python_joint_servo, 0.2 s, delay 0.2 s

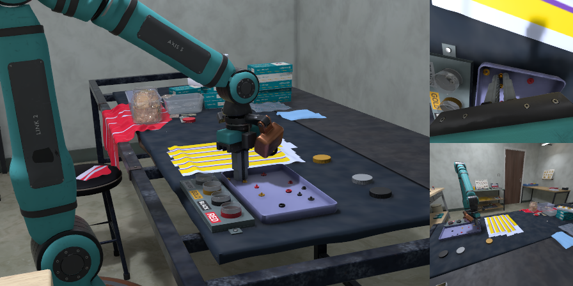R joints -3 -8 133 0 56 73, 499 25 17, 0 0 -100, 94 35 0, 9. Camera -7 -1170 464, 33 90 -27, 93 -36 -5
arm.servo_j([-0.057, -0.143, 2.316, -0.002, 0.969, 1.276])
arm.gripper.move(0.009)

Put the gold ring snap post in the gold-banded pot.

arm.servo_j([-0.043, -0.198, 2.275, -0.002, 1.066, 1.119])
arm.gripper.move(0.000)
